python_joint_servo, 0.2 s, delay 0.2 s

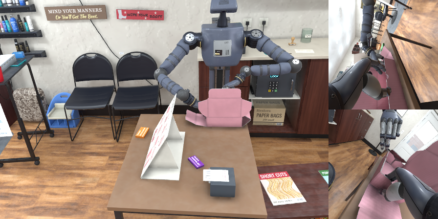R joints 44 41 -57 86 103 -60 -68, 505 -113 820, 1 24 -97, 0 97 24, 0, tips 15 41 124, 25 53 125, 6 53 124, -10 42 56, -22 42 51. L joints 59 46 -89 133 18 -47 12, 425 22 898, 58 -7 -81, -11 98 -16, 48, tips 16 -16 124, 24 -79 125, 6 -78 125, -10 -40 66, -21 -39 60. Torso joints 688. Base. Camera 2164 -158 1828, -86 -12 -49, -10 99 -6
right.servo_j([0.770, 0.718, -0.992, 1.504, 1.805, -1.055, -1.192])
right.gripper.move(0.000)
right.move_thumb(0.015, 0.041, 0.124)
right.move_index(0.025, 0.053, 0.125)
right.move_middle(0.006, 0.053, 0.124)
right.move_ring(-0.010, 0.042, 0.056)
right.move_little(-0.022, 0.042, 0.051)
left.servo_j([1.034, 0.802, -1.557, 2.314, 0.306, -0.816, 0.206])
left.gripper.move(0.048)
left.move_thumb(0.016, -0.016, 0.124)
left.move_index(0.024, -0.079, 0.125)
left.move_middle(0.006, -0.078, 0.125)
left.move_ring(-0.010, -0.040, 0.066)
left.move_little(-0.021, -0.039, 0.060)
torso.move(0.688)
base.move(0.000, 0.000, 0.000)

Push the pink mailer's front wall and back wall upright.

right.servo_j([0.768, 0.714, -0.994, 1.490, 1.808, -1.060, -1.200])
right.move_thumb(0.020, 0.076, 0.105)
right.move_index(0.019, 0.034, 0.116)
right.move_middle(0.005, 0.037, 0.115)
right.move_ring(-0.011, 0.043, 0.056)
right.move_little(-0.021, 0.041, 0.051)
left.servo_j([1.341, 0.995, -1.762, 2.197, 0.970, -0.379, -0.163])
left.move_thumb(0.015, -0.016, 0.124)
left.move_ring(-0.010, -0.040, 0.067)
left.move_little(-0.021, -0.039, 0.059)
